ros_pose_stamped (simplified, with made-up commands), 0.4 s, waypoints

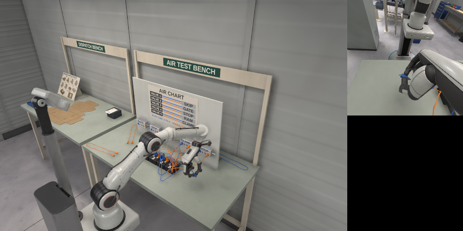R 605 -185 982, -6 -37 -93, -90 42 -11, 0, tips 25 52 154, 26 80 156, 9 65 89, -14 62 79, -32 60 72. Base. Camera -395 -867 2063, 68 57 -46, 64 -77 -2
pose: {position: {x: 0.6053, y: -0.1851, z: 0.9823}, orientation: {x: 0.517, y: -0.834, z: 0.144, w: 0.128}}
gripper: {position: 0.0000}
thumb: {thumb_x: 0.0253, thumb_y: 0.0517, thumb_z: 0.1539}
index: {index_x: 0.0258, index_y: 0.0797, index_z: 0.1562}
middle: {middle_x: 0.0091, middle_y: 0.0646, middle_z: 0.0888}
ring: {ring_x: -0.0143, ring_y: 0.0618, ring_z: 0.0788}
little: {little_x: -0.0315, little_y: 0.0598, little_z: 0.0718}
base: {forward: 0.0000, left: 0.0000, turn_left: 0.000}

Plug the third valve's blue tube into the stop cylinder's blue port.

pose: {position: {x: 0.6215, y: -0.1708, z: 1.0268}, orientation: {x: 0.622, y: -0.752, z: 0.192, w: 0.102}}
thumb: {thumb_x: 0.0283, thumb_y: 0.0717, thumb_z: 0.1440}
index: {index_x: 0.0299, index_y: 0.0605, index_z: 0.1448}
middle: {middle_x: 0.0091, middle_y: 0.0647, middle_z: 0.0887}
ring: {ring_x: -0.0146, ring_y: 0.0614, ring_z: 0.0785}
little: {little_x: -0.0308, little_y: 0.0597, little_z: 0.0722}
base: {forward: 0.0000, left: -0.0001, turn_left: 0.000}
